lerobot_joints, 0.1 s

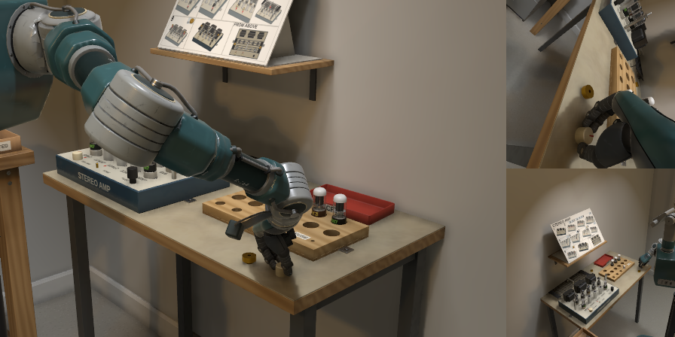R joints 101 133 -131 105 120 -40 -110, 201 -495 820, 26 -22 -94, 63 78 -1, 22, tips 15 27 125, 24 64 126, 7 63 126, -10 40 66, -22 39 59. Torso joints 727. Base. Camera -825 -877 1361, 87 38 -31, 40 -92 1
{"j1.pos": 100.8, "j2.pos": 133.3, "j3.pos": -131.1, "j4.pos": 105.3, "j5.pos": 119.6, "j6.pos": -40.4, "j7.pos": -110.3, "grip.pos": 22, "thumb_x.pos": 15.2, "thumb_y.pos": 26.9, "thumb_z.pos": 124.8, "index_x.pos": 23.6, "index_y.pos": 63.8, "index_z.pos": 125.7, "middle_x.pos": 6.7, "middle_y.pos": 63.0, "middle_z.pos": 126.1, "ring_x.pos": -9.8, "ring_y.pos": 39.9, "ring_z.pos": 65.9, "little_x.pos": -21.7, "little_y.pos": 38.5, "little_z.pos": 59.1, "t1.pos": 726.7, "forward.pos": 0.0, "left.pos": 0.0, "turn_left.pos": 0.0}

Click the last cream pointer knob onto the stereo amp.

{"j1.pos": 100.8, "j2.pos": 133.3, "j3.pos": -131.1, "j4.pos": 105.3, "j5.pos": 119.6, "j6.pos": -40.4, "j7.pos": -110.3, "grip.pos": 6, "thumb_x.pos": 16.2, "thumb_y.pos": 37.9, "thumb_z.pos": 121.8, "index_x.pos": 22.6, "index_y.pos": 59.8, "index_z.pos": 123.7, "middle_x.pos": 5.7, "middle_y.pos": 58.0, "middle_z.pos": 123.1, "ring_x.pos": -9.8, "ring_y.pos": 40.0, "ring_z.pos": 65.4, "little_x.pos": -20.7, "little_y.pos": 39.5, "little_z.pos": 59.1, "t1.pos": 726.7, "forward.pos": 0.0, "left.pos": -0.1, "turn_left.pos": 0.0}
